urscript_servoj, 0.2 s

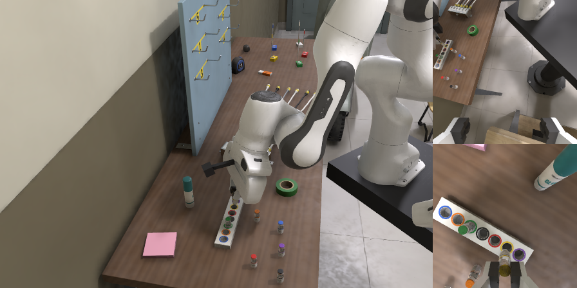R joints 30 17 -32 141 28 9 -190, 589 -419 72, 29 -8 -95, -27 -96 -1, 12. L joints 30 -10 -1 137 48 56 53, 437 46 251, -20 -59 -78, -82 54 -19, 80. Camera 1034 272 782, -41 -72 -56, -85 52 -5
servoj([0.5296, 0.2960, -0.5522, 2.4584, 0.4922, 0.1505, -3.3223]) # right
rq_move(218) # right
servoj([0.5311, -0.1735, -0.0203, 2.3971, 0.8305, 0.9701, 0.9333]) # left
rq_move(0) # left

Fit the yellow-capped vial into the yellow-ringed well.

servoj([0.4650, 0.3273, -0.4821, 2.4482, 0.5401, 0.1181, -3.3639]) # right
rq_move(255) # right
servoj([0.5307, -0.1730, -0.0207, 2.3964, 0.8297, 0.9718, 0.9334]) # left
